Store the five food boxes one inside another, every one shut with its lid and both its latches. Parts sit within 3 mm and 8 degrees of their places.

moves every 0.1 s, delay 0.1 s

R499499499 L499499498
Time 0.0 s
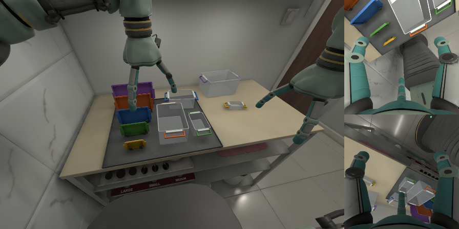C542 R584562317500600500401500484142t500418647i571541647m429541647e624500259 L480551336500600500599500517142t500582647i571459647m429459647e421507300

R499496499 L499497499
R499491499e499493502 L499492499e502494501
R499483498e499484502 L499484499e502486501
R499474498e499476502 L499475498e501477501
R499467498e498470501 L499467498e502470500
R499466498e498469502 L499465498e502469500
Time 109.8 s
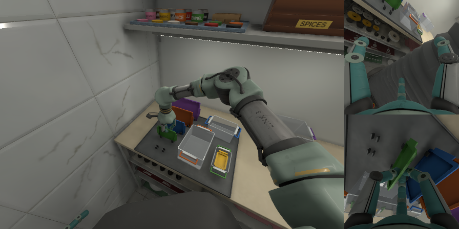C542 R493636372504600506545493589001t500489646i507504646m495504647e545545334 L439631260569532564544410498142t500582647i571459647m429459647e414602154

R501479499
hold
R501495499
hold
hold
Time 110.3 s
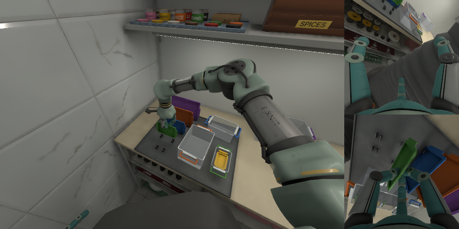C542 R493627372504600506545493589001t500489646i507504646m495504647e546541334 L439631260569532564544410498142t500582647i571459647m429459647e414602154

R502491495t500513493i483490489m517489488
R502483490t500518489i477487482m523486481
R502470483t500519489i477487482
R503460477m523486481
R503453474
R503452473
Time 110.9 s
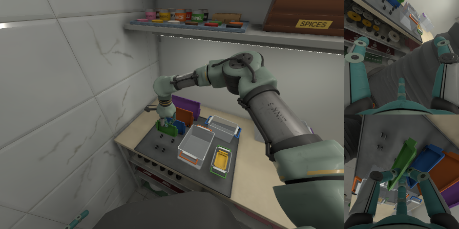C542 R493620368504600506545493589000t500490646i506503646m496504646e549534332 L439631260569532564544410498142t500582647i571459647m429459647e414602154

R502459477
R502468482
R502480489500500500500
hold
hold
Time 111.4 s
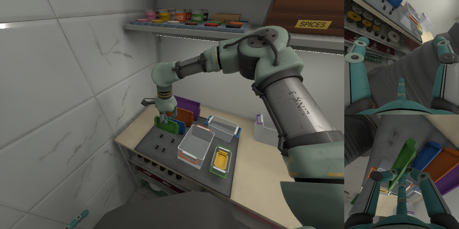C542 R494606360503600507545493589000t500490646i506504646m496504646e552522329 L439631260569532564544410498142t500582647i571459647m429459647e414602155

R501498498
hold
hold
R501499499 B499497498
B496487491
B491472480
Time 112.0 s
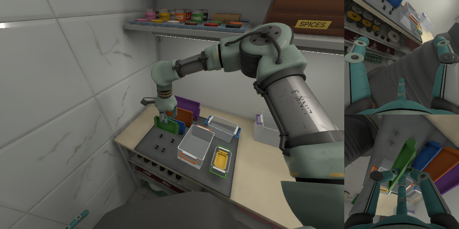C542 R494605359504600507545493589000t500490646i506504646m496504646e553521329 L439631260569532564544410498142t500582647i571459647m429459647e414602154

B486459470
B482449463
B480443459
B479441457
B481445460
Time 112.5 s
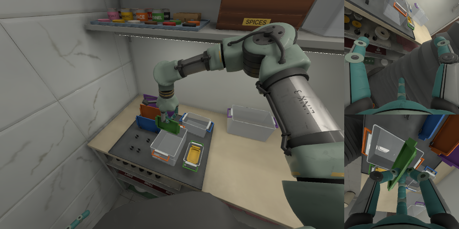C542 R495605359503600507545493589000t500490646i506504646m496504646e549521329 L440631260569533564544410498142t500582647i571459647m429459647e412602153

B484453465
B488464474
B492478483
hold
hold
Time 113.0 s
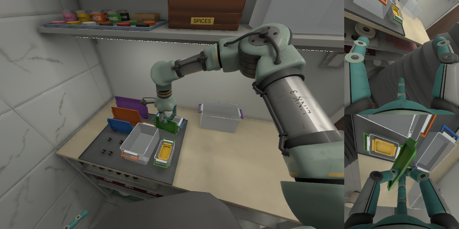C542 R492605359503600507545493589000t500490646i506504646m496504646e549521329 L438631260569533564544410498142t500582647i571459647m429459647e411602155

hold
hold
hold
hold
hold
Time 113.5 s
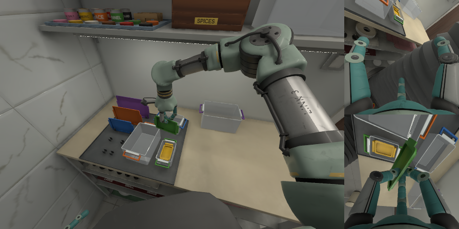C542 R494605359504600507545493589000t500490646i506504646m496504646e553521329 L439631260569532564544410498142t500582647i571459647m429459647e415602154

hold
hold
R501499498500491499500
R503500496499481499500 L501499499
R506501493499466498500
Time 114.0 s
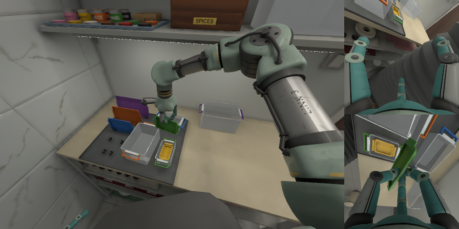C542 R494605359504600507542492591000t500490646i506504646m496504646e553521329 L439631260569532564544410498142t500582647i571459647m429459647e414602154

R508502491498454497500
R508503490498445497500
R508503489498441496500
R508503489498440496500
R508503489498440496500
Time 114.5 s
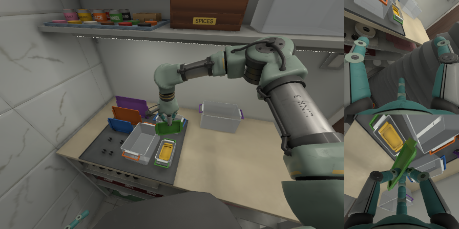C542 R496606356503600506486494599000t500490646i506503646m496504646e558527331 L439631260569532564544410498142t500582647i571459647m429459647e414602154

R508503489498440496500
R508504489498440496500
R509504489499440496500
R509503489499439497500
R509503489499439497500
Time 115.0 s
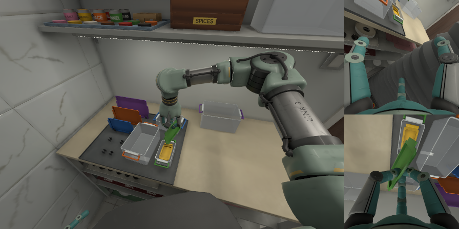C542 R499608352503600507413500550000t500490646i506503646m496504646e564535332 L439631260569532564544410498142t500582647i571459647m429459647e414602154

R508503489500439497500
R508503489501440498500
R508503489502441499500
R508503489503442500500
R508503489505443502500
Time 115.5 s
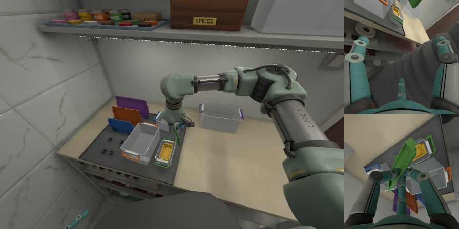C542 R502610348500600509404502470000t500490646i506503646m496504646e570543332 L439631260569532564544410498142t500582647i571459647m429459647e414602154

R508503489507446503500e528533495
R508503490510449505500
R508503490512452507500
R508502491513455509500
R508502492514457510500
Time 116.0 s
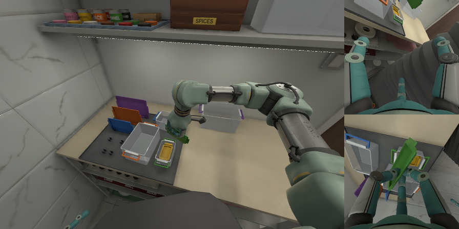C542 R504611344485598515447505415000t500490646i506503646m496504646e581556330 L439631260569532564544410498142t500582647i571459647m429459647e414602154

R508503492514459511500
R507504492515461511500
R507505492516462511500
R506507493518462511500
R506510494520462511500
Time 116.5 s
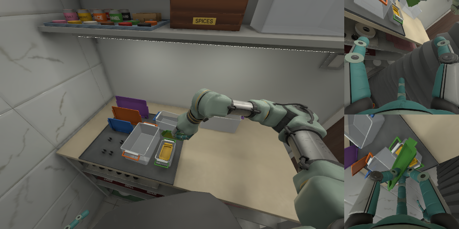C542 R505613342464591519493518402000t500490646i506503646m496504646e595570322 L439631260569532564544410498142t500582647i571459647m429459647e414602154

R506513494522463511500
R506517494524465511500
R506519494526467510500
R505521495528468510500 L500499499
R505522495530469510500
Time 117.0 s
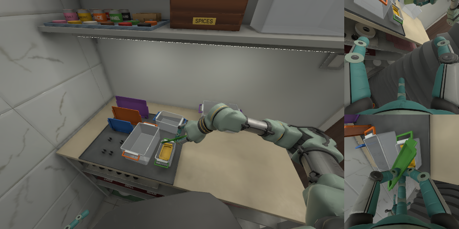C542 R507619340439577520537550421000t500490646i506503646m496504646e608584309 L439631260569532564544410498142t500582647i571459647m429459647e413602155

R505522495531472510500
R504518496526478508500
R503512497520484506500e510515478
R502508497514489504500
R501506498511492503500
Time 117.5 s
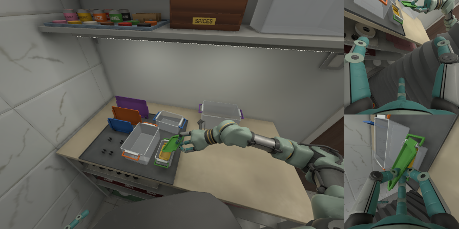C542 R508626339424562522550576458000t500490646i506503646m496504646e615593297 L439631261569532564544410498142t500582647i571459647m429459647e413602155

R500506498510493503500e505501493
R499505497510492503500e507482504
R499505497510492503500e508464514
R500504498509493503500e506450523
R502504499508495502500e504447524
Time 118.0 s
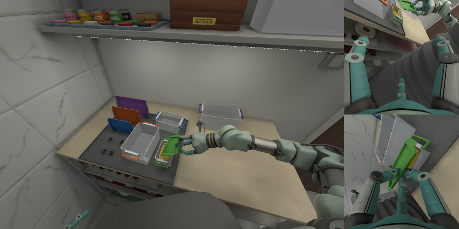C542 R507628338420555522550583475000t500490646i506503646m496504646e618590296 L439631261569532564544410498142t500582647i571459647m429459647e413602155

R504504499507495502500e501456520
R504504498506495502500e499467515
Re499480509
hold
R500499498501499500500
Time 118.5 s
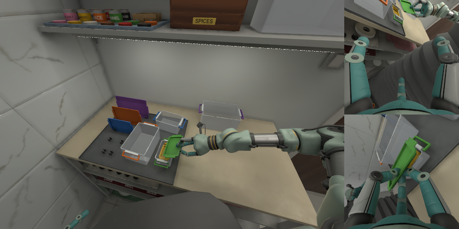C542 R508630338417551521549586485000t500490646i506503646m496504646e619574303 L439631260569532564544410498142t500582647i571459647m429459647e413602155

R500499498
hold
hold
R495505500
R491511501500501501500e491511506
R487517501
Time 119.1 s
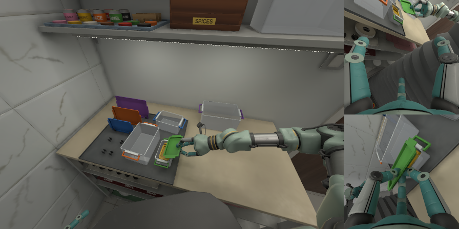C542 R508630338417551521549586486000t500490646i506503646m496504646e618574303 L439631260569532564544410498142t500582647i571459647m429459647e413602155

R486519501499501501500
R489518501
R493516500e491511504
R497512500e494507503
R499509499e496504502
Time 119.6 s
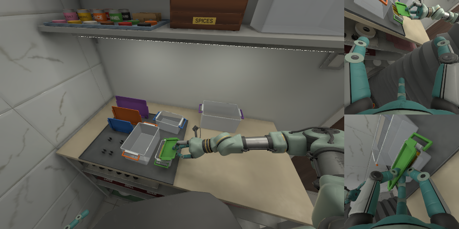C542 R504637339416551522548586485000t500490646i506503646m496504646e614580305 L439631260569532564544410498142t500582647i571459647m429459647e413602155

Re497502502
hold
R500500499
hold
hold
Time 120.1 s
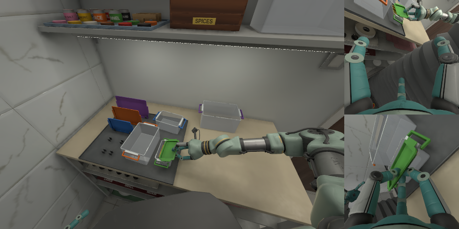C542 R503640339416550522548586485000t500490646i506504646m496504646e613581306 L439631260569532564544410498142t500582647i571459647m429459647e413602155

hold
hold
hold
R499500499
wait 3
R499500499t500514493i482490488m518489487
R499502499t500505497i494496496m506496496
R498503500t500499500i501500500m499500500
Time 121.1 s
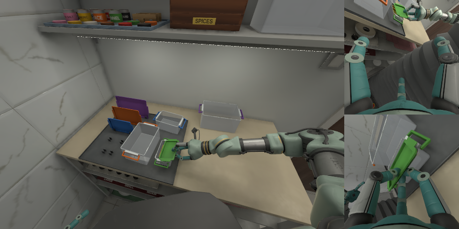C542 R503640339416550522548586485000t500490646i506504646m496504646e613581306 L439631261569532564544410498142t500582647i571459647m429459647e413602155

R498504500t500498500i502501500m498501500e497501503
R498504500t500497500i502501500m498501500e496500504
R498504499t500497499i503502499m497502499e497500503
R498504499t500487500i512507500m486507500e497501502
R498504499t500480500i522512499m475513499e497502502
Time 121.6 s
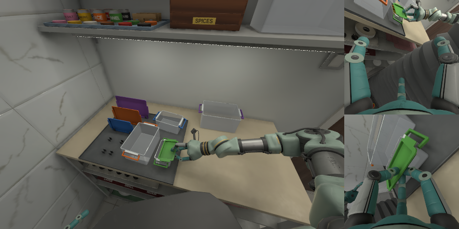C542 R502642339416551522548586485006t500486646i509505646m493506646e612582307 L439631261569532564544410498142t500582647i571459647m429459647e413602155

R498504499t500484501i520511500e497502502
R499504499t500492500i511506500m489506500e497502502
Ri503502501m497501501e498501501
R501501499m501499501
R508499498501500500500
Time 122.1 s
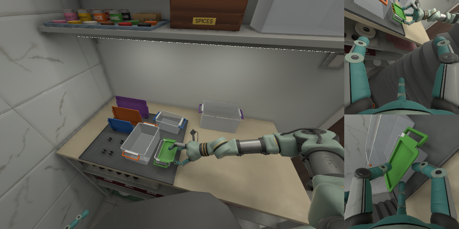C542 R502644339416551522548586485052t500467646i529517646m470517646e611583307 L439631260569532564544410498142t500582647i571459647m429459647e413602155

R516498496
R523496494502500500500
R524492493502500500500
R518486495
R507480497
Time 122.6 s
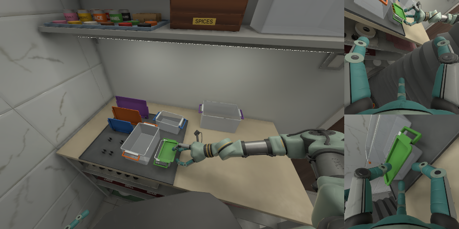C542 R507644338417550523548586486050t500467646i529517647m472516647e615580304 L439631260569532564544410498142t500582647i571459647m429459647e413602155

R494481501
R485488503
R480494504
R479497505
R482498504
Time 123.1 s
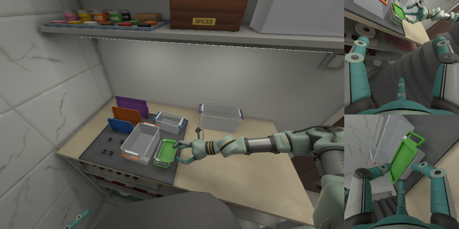C542 R506639338417550523548586486050t500467646i529517647m472516647e615577306 L439631261569532564544410498142t500582647i571459647m429459647e413603155

R486499503
R491500501
R496501500
R501501499
R506499498
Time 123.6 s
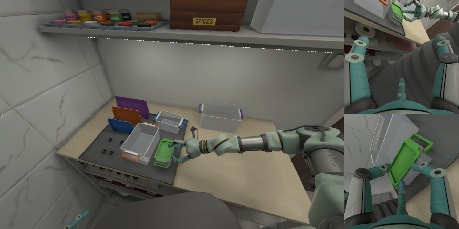C542 R501639340417550523548586486050t500467646i529517647m472516647e611580308 L439631260569532564544410498142t500582647i571459647m429459647e413602155

R511488496
R514475495
R512467495
R509468496
R505476497
